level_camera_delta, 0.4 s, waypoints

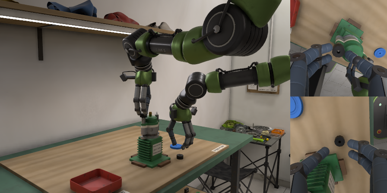R 132 295 941, 0 100 0, 67 0 -74, 34, tips 0 -26 145, 12 25 146, -12 25 147. L -4 159 888, 0 100 -1, 28 1 96, 23, tips 0 20 144, 12 -20 146, -12 -19 145. Base. Camera 366, 0 12 99, 100 0 0

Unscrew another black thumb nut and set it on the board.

R500500500t500501500i500500500m500500500 L500492500499620501510t500505500i500495500m500495501 B500500500
